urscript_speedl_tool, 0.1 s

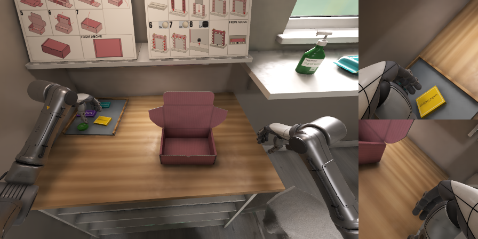R 370 551 395, 0 100 0, -31 0 95, 36, tips 14 25 134, 25 77 135, 7 77 135, -11 77 132. L -419 518 551, 0 100 0, -22 0 -98, 69, tips 12 -8 134, 25 -93 135, 7 -94 136, -11 -94 131. Base. Head 2 45. Camera 1373, 0 71 71, 100 0 0

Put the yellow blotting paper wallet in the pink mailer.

speedl(in_tool([0.000, 0.000, 0.000, 0.00, 0.00, 0.00]), a=5) # right
rq_move(166) # right
set_thumb([0.000, 0.000, 0.000]) # right
set_index([0.000, 0.000, 0.000]) # right
set_middle([0.000, 0.000, 0.000]) # right
set_ring([0.000, 0.000, 0.000]) # right
speedl(in_tool([0.002, -0.041, 0.041, 0.00, 0.00, 0.00]), a=5) # left
rq_move(85) # left
set_thumb([0.000, 0.000, 0.000]) # left
set_index([0.000, 0.000, 0.000]) # left
set_middle([0.000, 0.000, 0.000]) # left
set_ring([0.000, 0.000, 0.000]) # left
set_base([0.000, 0.000, 0.00])
set_head([0.00, 0.00])
